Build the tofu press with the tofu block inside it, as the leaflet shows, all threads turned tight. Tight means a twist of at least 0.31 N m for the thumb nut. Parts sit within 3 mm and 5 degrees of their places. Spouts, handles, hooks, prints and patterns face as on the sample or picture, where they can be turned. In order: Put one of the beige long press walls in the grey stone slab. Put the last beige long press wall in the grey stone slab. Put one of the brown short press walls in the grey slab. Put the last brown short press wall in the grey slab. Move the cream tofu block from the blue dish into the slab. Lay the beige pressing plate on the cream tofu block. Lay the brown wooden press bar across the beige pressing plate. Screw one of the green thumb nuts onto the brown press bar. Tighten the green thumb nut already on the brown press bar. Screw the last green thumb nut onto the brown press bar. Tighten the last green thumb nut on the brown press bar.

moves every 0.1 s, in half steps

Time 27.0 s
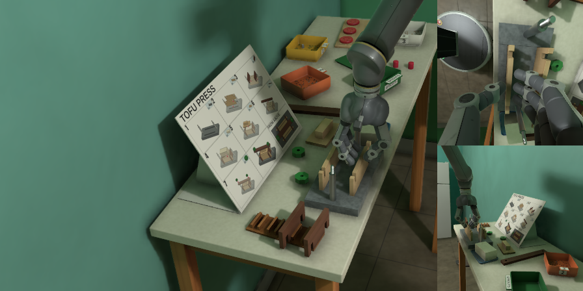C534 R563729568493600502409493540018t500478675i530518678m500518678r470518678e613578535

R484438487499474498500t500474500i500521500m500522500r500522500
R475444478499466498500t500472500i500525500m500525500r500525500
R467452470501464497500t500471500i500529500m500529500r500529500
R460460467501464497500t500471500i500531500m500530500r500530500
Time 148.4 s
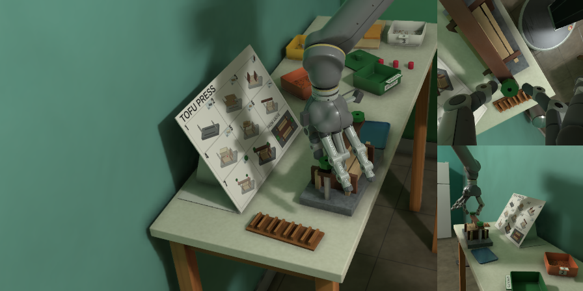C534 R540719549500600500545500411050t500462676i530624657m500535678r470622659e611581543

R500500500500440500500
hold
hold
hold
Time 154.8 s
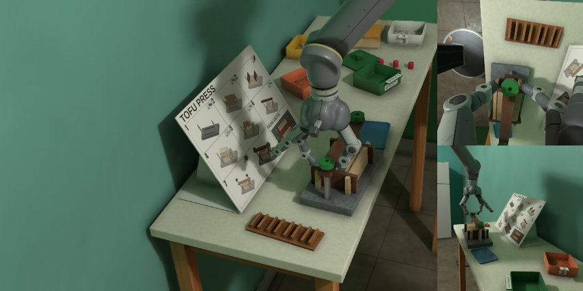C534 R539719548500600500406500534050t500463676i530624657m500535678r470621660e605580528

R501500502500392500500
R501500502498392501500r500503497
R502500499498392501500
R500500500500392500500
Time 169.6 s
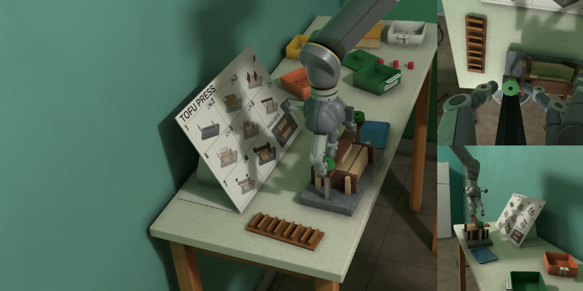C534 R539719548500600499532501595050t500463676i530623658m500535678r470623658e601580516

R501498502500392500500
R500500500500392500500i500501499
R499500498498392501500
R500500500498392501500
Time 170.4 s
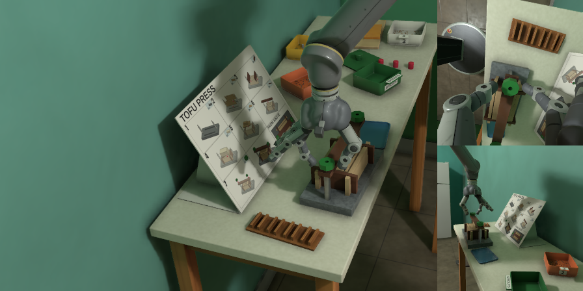C534 R540719548500600500403500523050t500463676i530624657m500535678r470625657e605579527

R499500503500394500500
R500500500500394500500
R502498499500392500500
R500500500500392500500
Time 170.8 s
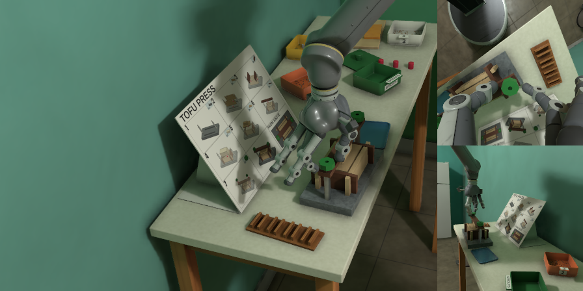C534 R540719548500600500417500444050t500463676i530624657m500535678r470625657e607579532

R498500501500392500500
R498500501500392500500
R500500500500392500500
R502500499500392500500
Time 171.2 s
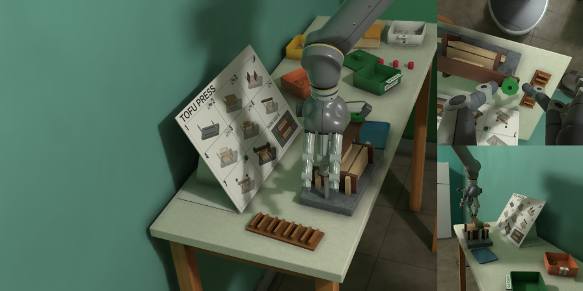C534 R539719548500600500486500401050t500463676i530624657m500535678r470625657e608580537

R500500500500394500500
R500500500500394500500
R500500500498392501500
R500500500498400501500
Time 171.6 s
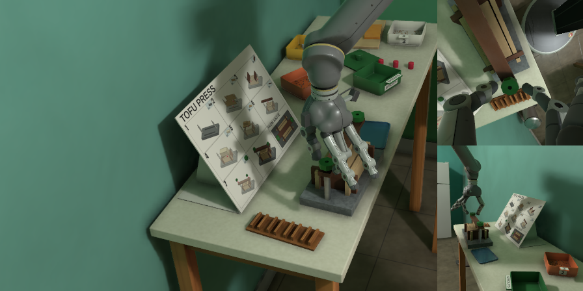C534 R539719548500600499562500422050t500463676i530624657m500535678r470625657e610581543

R501500502500438500500
hold
R500500500500498500500
R500500500
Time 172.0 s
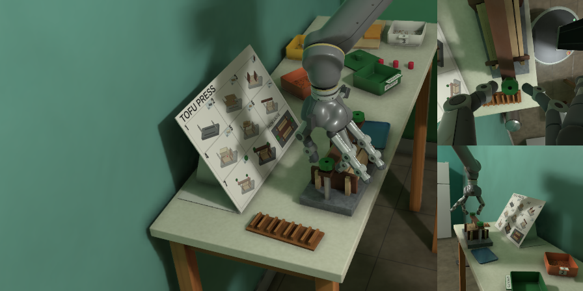C534 R540719548500600499576500435050t500463676i530624657m500535678r470625657e611582545

hold
Rt500504500m500496500
R500500500500502500500t500512500m500488500
R500500500502502499500t500507499i500498502m500489498r500499501
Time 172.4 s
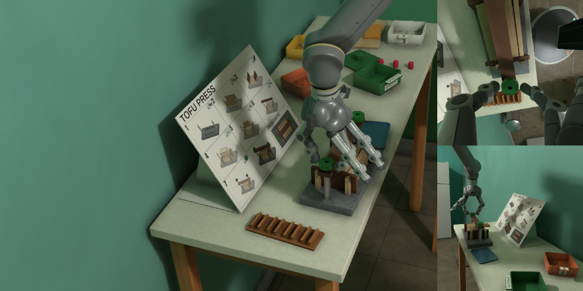C534 R540719549500600500575500434037t500469676i530624657m500528678r470625657e611582545

R500500500502502499500t500502500i500501500m500498500r500499500
R499500498500502500500t500501500m500499500
Rt500513496i500497503m500481494r500498501
Rt500524492i500493506m500465485r500498502
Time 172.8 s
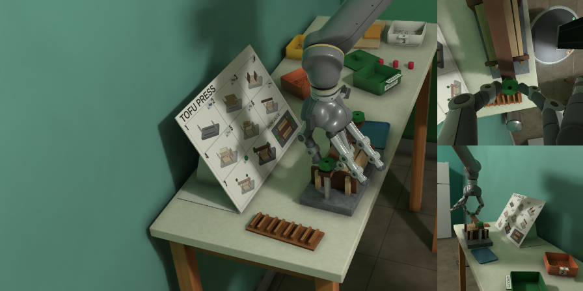C534 R539719548500600500574500433030t500472675i530623658m500525677r470618663e611582545

Rt500529488i500493506m500457478r500496503
R500498500500506500500t500526489i500492506m500461480r500494504
R500498500500530500500t500525490i500492506m500462482r500493505
R500500500500554500500t500523491i500492506m500464484r500492505
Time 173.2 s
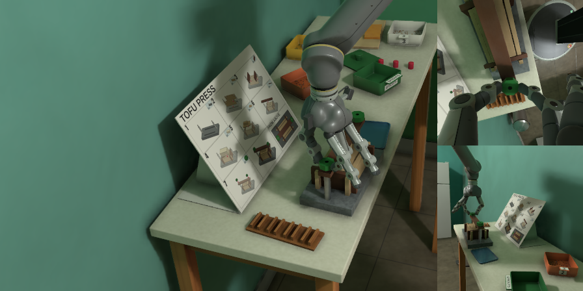C534 R539719548500600500563500423029t500473675i530614666m500525677r470612667e610582544

R500500500500566500500t500522492i500492505m500466485r500492505
R500500500500570500500i500492505m500467486r500492505
R500500500500570500500t500521492i500492505r500492504
R500502500500570500500i500492505m500468487r500494503
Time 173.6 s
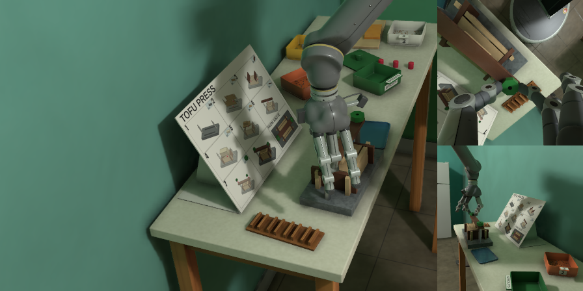C534 R539719548500600499515499401029t500473675i530604672m500525677r470601673e609581541

R500502500502570499500t500520493r500495502
R502502499502572499500i500497501r500495502
R502502499500572500500i500499500m500469487r500495502
R502502499500570500500i500499500
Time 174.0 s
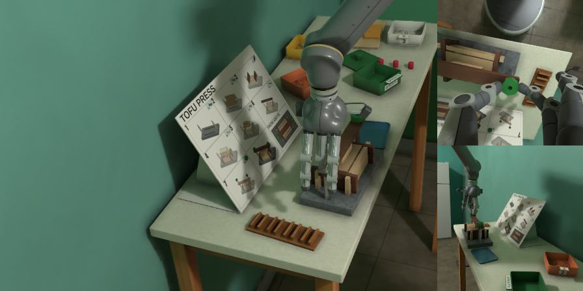C534 R539719549500600500463500407029t500472675i530599674m500525677r470596676e608580537

R502502499500572500500i500497501
R502502499500570500500
R502502499500552500500i500496501
R500500500500476500500
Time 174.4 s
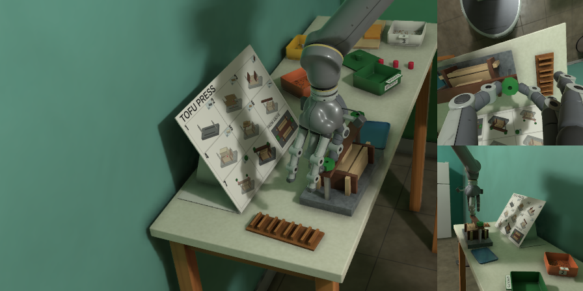C534 R539719549500600500432500426030t500472675i530595676m500525677r470595676e607580534

hold
hold
hold
hold
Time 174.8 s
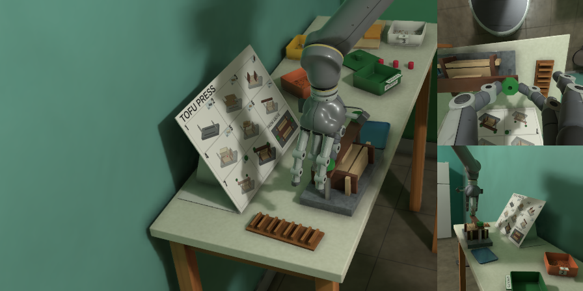C534 R539719549500600500443500418029t500473675i530594676m500525677r470595676e608580535

R500500500500510500500
R500502500500520500500t500519493m500470488
R500502500500514500500
hold
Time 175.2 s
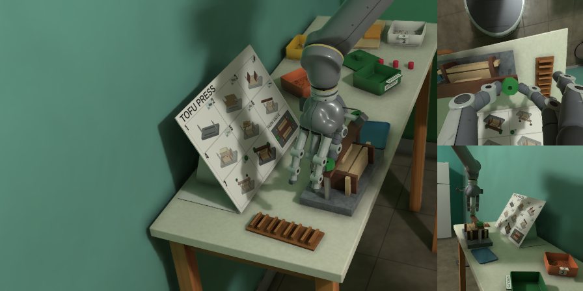C534 R539719549500600500436500423029t500472675i530594676m500525677r470595676e607580535

R500502500
hold
R500502500500504500500
R500502500500518500500
R502502499500528500500
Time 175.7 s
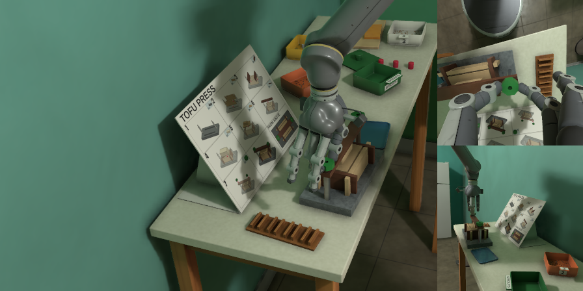C534 R539719549500600500431499428030t500472675i530594676m500525677r470595676e607580534

R502502499500522500500
hold
hold
hold
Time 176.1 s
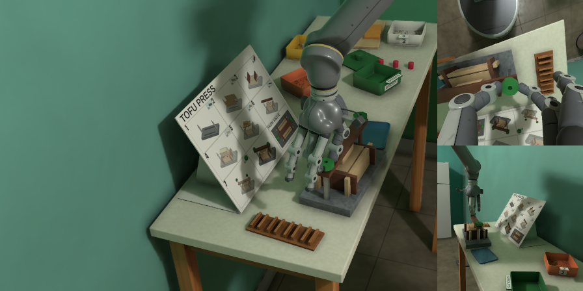C534 R539719549499600500427499431030t500472675i530594676m500525678r470595676e607580534

hold
hold
hold
hold
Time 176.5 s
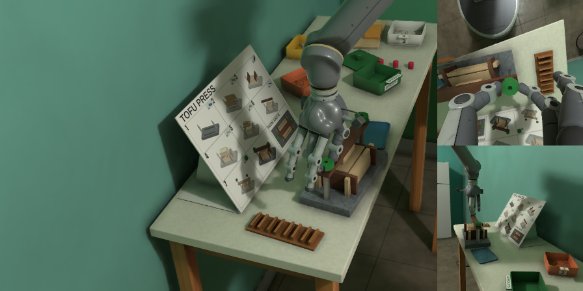C534 R539719549499600500427499432030t500472675i530594676m500525678r470595676e607580534

Rt500513496m500480493
R503500501t500503499m500495499
Rt500499500m500501500
R502498499t500497500m500502500
R502484499t500496500m500502500
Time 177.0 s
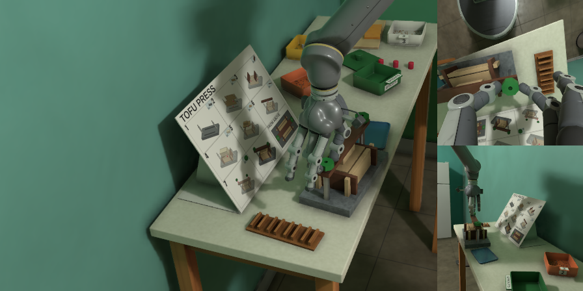C534 R539719548500600500426499433035t500470675i530594676m500528678r470595676e607580534

R502468499t500495500i500504498m500505500r500504498
R504444499t500493500i500515493m500508500r500515492
R514430495i500522488m500506500r500520489
R533424487i500519488r500519488
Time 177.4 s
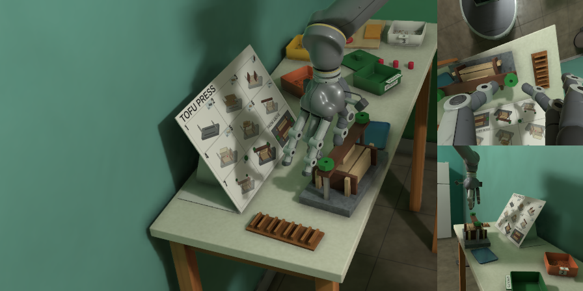C534 R541706548499600500426499433049t500463676i530611667m500535678r470611668e615576530

R552430481i500515489r500514490
R566448476i500510492r500510492
R571468475
R557482480i500503497r500504497
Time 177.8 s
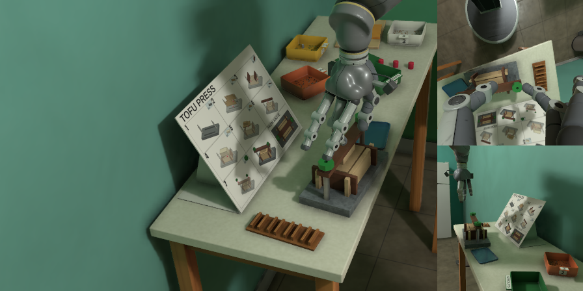C534 R554696543499600500426499433050t500462676i530623658m500535678r470622659e632570520

R537490487
R522496492r500501499
R512498496
R509500499
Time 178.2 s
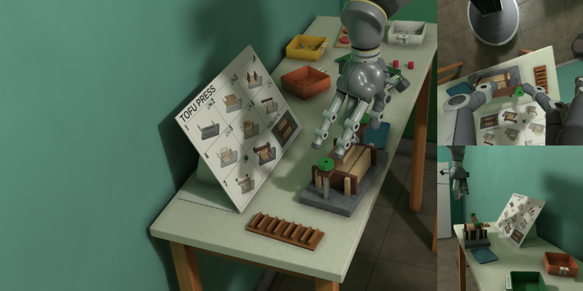C534 R560695541499600500426499433050t500462676i530624657m500535678r470624657e637569516

R504500499
R502498499
hold
R500500500
hold
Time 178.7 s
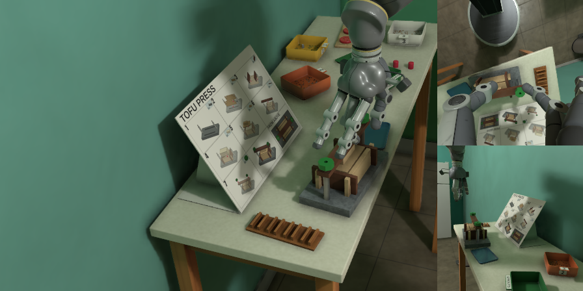C534 R560695541500600500426500433050t500462676i530624657m500535678r470624657e638569516

hold
hold
hold
hold
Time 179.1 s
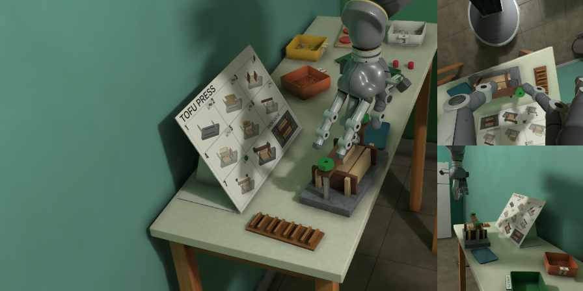C534 R560695541500600500426500433050t500462676i530624657m500535678r470624657e638569516

hold
hold
hold
hold
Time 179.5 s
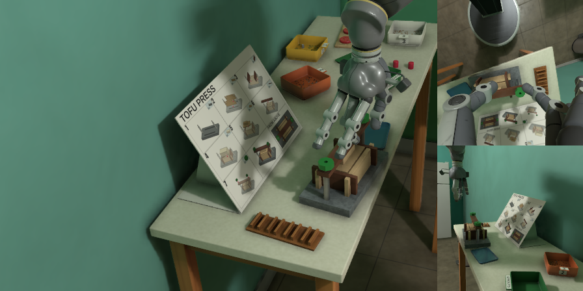C534 R560695541500600500426500433050t500462676i530624657m500535678r470624657e638569516

done
